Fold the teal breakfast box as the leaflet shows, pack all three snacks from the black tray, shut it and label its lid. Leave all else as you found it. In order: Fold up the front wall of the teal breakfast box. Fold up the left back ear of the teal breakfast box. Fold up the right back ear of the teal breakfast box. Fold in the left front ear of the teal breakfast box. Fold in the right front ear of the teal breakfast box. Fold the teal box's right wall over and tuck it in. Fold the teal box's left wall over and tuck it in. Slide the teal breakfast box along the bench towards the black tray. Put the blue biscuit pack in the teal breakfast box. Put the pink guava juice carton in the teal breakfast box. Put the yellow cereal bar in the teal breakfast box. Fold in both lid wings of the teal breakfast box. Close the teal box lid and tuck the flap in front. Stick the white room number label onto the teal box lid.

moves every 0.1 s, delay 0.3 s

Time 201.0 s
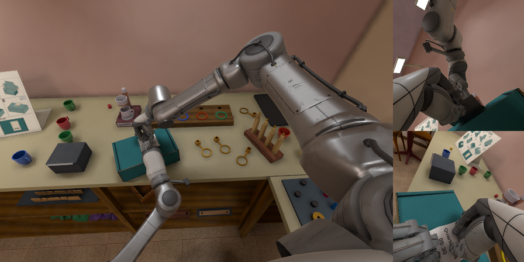C546 R446645374509599488410513541013t516534634i524564634m506563634r489565631e541550354 L453642360459544580520590461000t517456634i525445635m506443635r489449631e430646238 E478546

Rt498488504i501507503m500505503 Lt500501500i500500499m500499500
Ri502508503m500507504r500504502 L499500501i500500499r500498500
Ri502510503m500508504 Lt500502500i500499500r500498500
Rt498491502i502510503m500509504r500504502 L499499501m500498500r500498500
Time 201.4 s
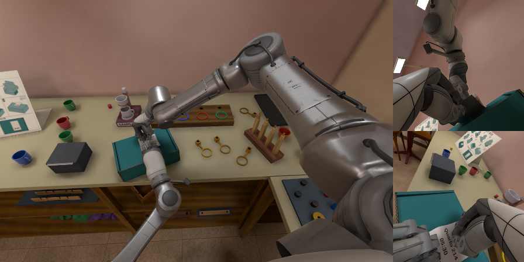C546 R446646374509599488409513540000t518548630i524559633m506560632r489563630e541551354 L454642360459544580520590461000t518456634i525444636m506443635r489450631e430646237 E478546

Rt499492502i502511504m500509505r500504502 L500498501t500503499i500497500m500496500r500497500
Ri502512503m500510505r500504502 L500496501t499507499i500492500m500493500r500491500
Rt499495501i502512503m500510505r500504502 L500495501t498510499i500489500m500491500
Ri502513503m500511505r499504502 L500495500t499509500m500493501r500487501
